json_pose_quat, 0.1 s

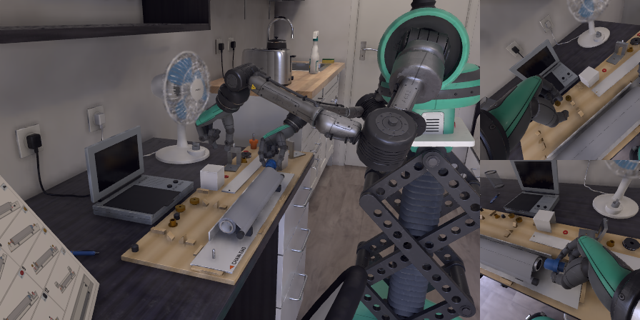R 431 71 71, -13 59 -79, 99 4 -13, 18, tips 15 24 124, 16 68 125, 6 45 63, -10 42 56, -22 42 51. L 492 341 200, -6 -19 -98, -97 24 1, 13, tips 15 -27 125, 15 -66 125, 6 -44 75, -10 -41 66, -22 -39 60. Base. Camera 98 1270 511, 33 -89 -33, -94 -34 0
{"right": {"position": [0.431, 0.071, 0.071], "rotation": [0.271, -0.670, -0.669, -0.173], "gripper": 0.018, "thumb": [0.015, 0.024, 0.124], "index": [0.016, 0.068, 0.125], "middle": [0.006, 0.045, 0.063], "ring": [-0.010, 0.042, 0.056], "little": [-0.022, 0.042, 0.051]}, "left": {"position": [0.492, 0.341, 0.200], "rotation": [0.084, 0.612, -0.784, 0.058], "gripper": 0.013, "thumb": [0.015, -0.027, 0.125], "index": [0.015, -0.066, 0.125], "middle": [0.006, -0.044, 0.075], "ring": [-0.010, -0.041, 0.066], "little": [-0.022, -0.039, 0.060]}, "base": [0.000, 0.000, 0.000]}

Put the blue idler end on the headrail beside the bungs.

{"right": {"position": [0.417, 0.079, 0.061], "rotation": [0.307, -0.678, -0.641, -0.187], "gripper": 0.003, "thumb": [0.016, 0.040, 0.120], "index": [0.018, 0.053, 0.121]}, "left": {"position": [0.491, 0.341, 0.200], "gripper": 0.012, "ring": [-0.010, -0.040, 0.065], "little": [-0.021, -0.039, 0.060]}}
